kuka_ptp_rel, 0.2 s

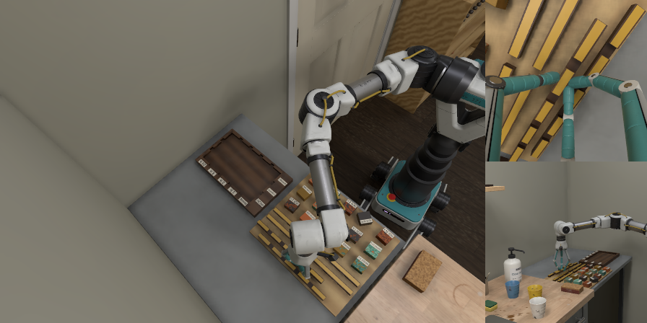R joints 105 28 -104 72 101 -85 51, 731 -190 29, 0 0 -100, 99 -15 0, 9, tips 0 -16 199, 5 7 196, -5 7 196. Torso joints 287. Base. Camera 965 -90 1145, -33 -37 -87, -61 79 -11

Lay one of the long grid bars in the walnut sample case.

PTP_REL {A1 2.49, A2 4.84, A3 -0.34, A4 5.04, A5 0.56, A6 -0.83, A7 -0.43}
GRIP(0.0)
SET_thumb({thumb_x 0.0, thumb_y -1.8, thumb_z -0.1})
SET_index({index_x 0.9, index_y -1.1, index_z -0.1})
SET_middle({middle_x -1.3, middle_y -2.5, middle_z 0.8})
SET_torso({t1 1.3})
